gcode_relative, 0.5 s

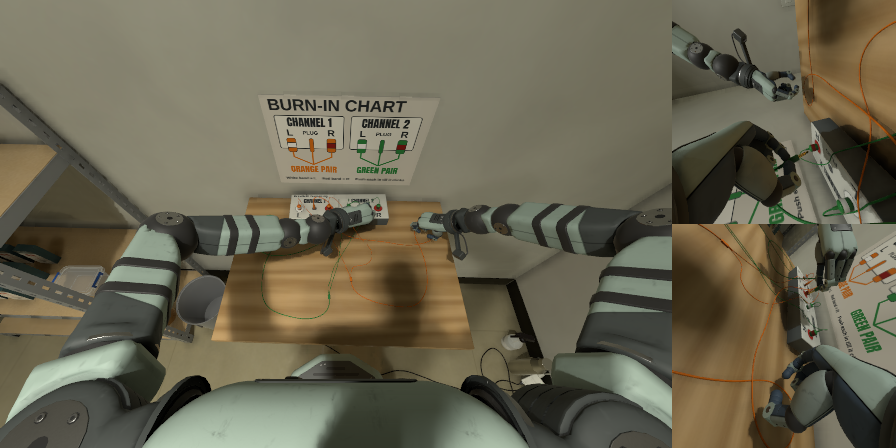R 526 -272 38, 12 -8 -99, 53 85 0, 10, tips 15 23 90, 14 56 92, 6 36 62, -9 34 56. L 567 -80 107, 78 -16 -61, 5 98 -20, 0, tips 15 -30 90, 16 -45 92, 5 -36 57, -8 -35 51. Base. Head 0 57. Camera 125 -1 724, 54 0 -84, 0 -100 0

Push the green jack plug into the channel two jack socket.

T1 G91 G1 X0.0 Y0.0 Z0.0 A0.0 B0.0 C0.0 S10.7
T2 G91 G1 X52.6 Y-14.6 Z-5.3 A7.6 B-8.4 C-9.6 S0.3
